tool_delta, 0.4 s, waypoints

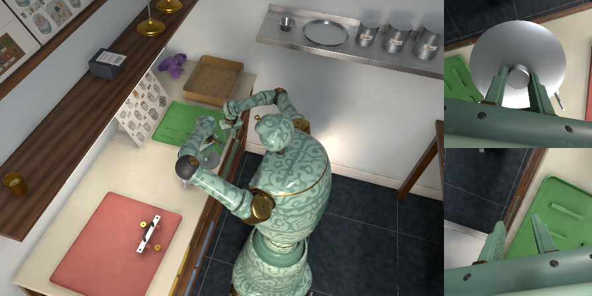R 95 1463 1358, 0 100 -1, -94 0 -33, 38. L -27 1345 1122, 0 100 -1, -72 -1 -69, 31. Base. Camera 1556, 3 75 66, 100 -4 0

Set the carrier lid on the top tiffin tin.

R500500500 L419516513500499500490 B500500500
